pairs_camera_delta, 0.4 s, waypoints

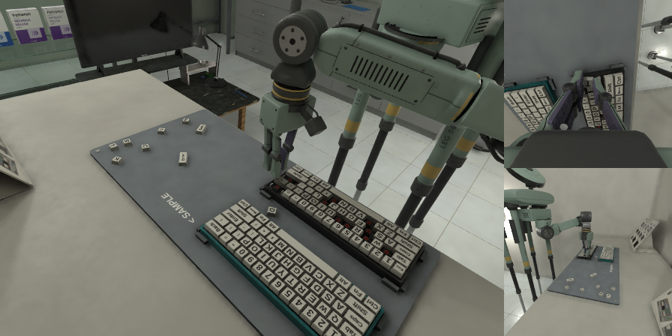R 52 -10 612, -9 77 63, 82 -30 49, 15. Camera 440, 8 -78 -62

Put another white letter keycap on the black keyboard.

position x=+68 y=+47 z=-47 rotation rx=-3.7 ry=+33.8 rz=+26.9 grip=-2
